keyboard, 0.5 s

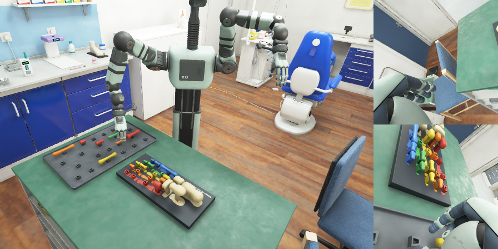R -286 713 958, 1 100 0, 25 0 -97, 13, tips 13 21 105, 13 58 105, 6 37 62, -8 34 55. L 418 367 985, 0 100 0, -4 0 100, 81, tips 13 10 103, 18 -89 104, 3 -89 105, -11 -90 102. Base. Camera 796, 3 54 84, 100 -5 0

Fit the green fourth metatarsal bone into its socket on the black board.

R> a44 w60 q21
